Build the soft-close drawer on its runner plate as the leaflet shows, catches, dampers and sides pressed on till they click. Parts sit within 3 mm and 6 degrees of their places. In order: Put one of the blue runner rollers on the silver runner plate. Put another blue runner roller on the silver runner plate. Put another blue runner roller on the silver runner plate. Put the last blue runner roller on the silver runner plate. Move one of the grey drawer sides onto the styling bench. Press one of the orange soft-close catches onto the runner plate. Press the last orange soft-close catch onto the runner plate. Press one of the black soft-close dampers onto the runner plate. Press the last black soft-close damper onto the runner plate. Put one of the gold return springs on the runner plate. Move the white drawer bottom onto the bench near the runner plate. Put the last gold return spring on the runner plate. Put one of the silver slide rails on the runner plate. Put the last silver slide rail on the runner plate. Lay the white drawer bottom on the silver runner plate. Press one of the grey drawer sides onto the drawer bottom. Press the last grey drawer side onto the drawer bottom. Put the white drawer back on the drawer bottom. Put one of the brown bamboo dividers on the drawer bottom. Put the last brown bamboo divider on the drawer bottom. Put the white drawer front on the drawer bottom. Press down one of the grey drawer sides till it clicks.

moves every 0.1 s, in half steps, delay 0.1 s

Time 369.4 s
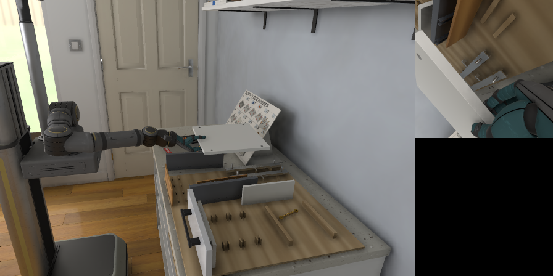C522 R494610530588458522541591511009t513539602i517560604m503561604e371598485

B471572500
B472572500
B473570500
B473569500
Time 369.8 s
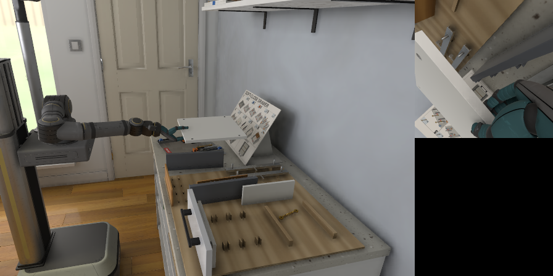C522 R475610556588458522541591511009t513539602i517560604m503561604e352598511

B473567500
B474564500
B476561501
B477559501
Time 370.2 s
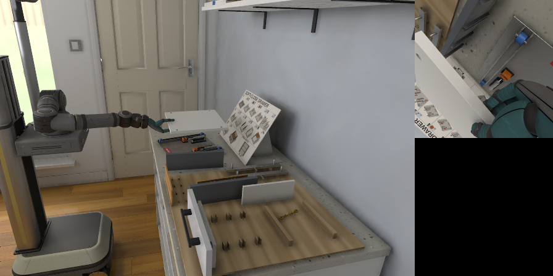C522 R457610580588458522541591511009t513539602i517560604m503561604e334598536

B478556500
B479552500
B481548500
Rt502524485m501492499 B482544500
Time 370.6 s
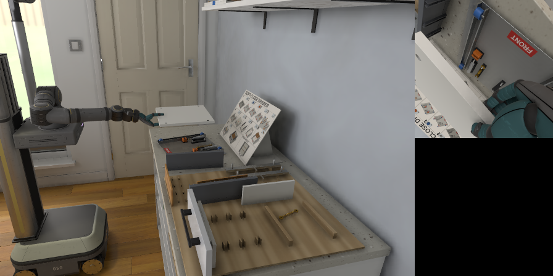C522 R442610601588458523541591511009t513539602i517560604m503561604e320598556

B484540500
B486536500
B488531500
B490526500
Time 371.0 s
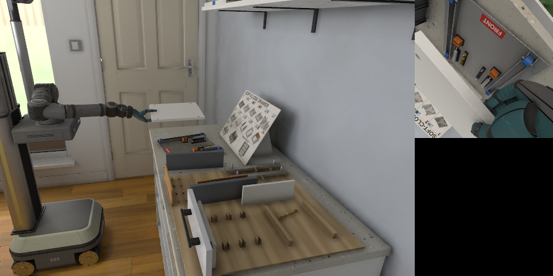C522 R431610616588458523541591511009t513539602i517561604m503561605e309598571

B492521500
B494515500
B496510500
hold
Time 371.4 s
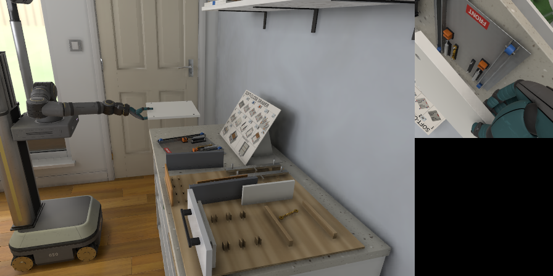C522 R425610624588458523541591511009t513539602i517561604m503562605e303598579

hold
hold
hold
hold
